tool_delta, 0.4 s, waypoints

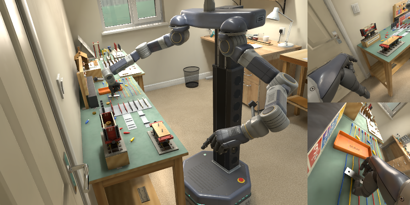R -387 703 1673, 0 100 0, 5 0 100, 20, tips 16 22 106, 17 72 107, 6 43 75, -9 41 66, -22 39 60. L 183 577 739, -24 92 31, 97 25 2, 72, tips 15 12 123, 15 -106 123, 6 -43 75, -10 -40 66, -21 -39 60. Base. Camera 719, -5 43 90, 99 11 0

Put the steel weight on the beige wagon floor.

R501499521500500500501t500499500i500500500m500500500r500500500l501500500 L500500500500500500501t500500500i501500500m500500500l501500499 B500500500
